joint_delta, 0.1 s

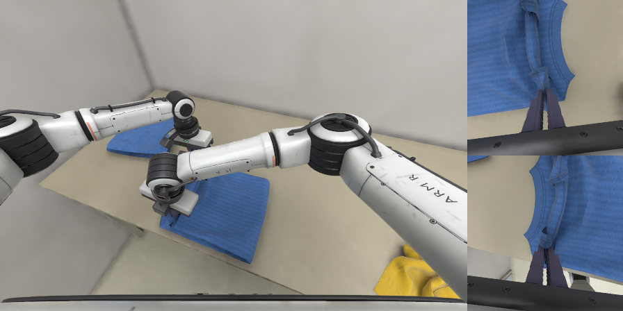R joints 78 -10 -102 84 -108 66 119, 352 186 853, 9 23 -97, -34 -91 -24, 7. L joints 78 25 -93 74 85 -78 -151, 530 125 853, -2 -6 -100, 35 94 -7, 8. Torso joints 407. Base. Head 0 50. Camera 147 0 1371, 64 0 -77, 0 -100 0

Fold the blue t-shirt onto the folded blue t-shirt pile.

R484501488492485483498499 L484494497486491514494499 B500500500
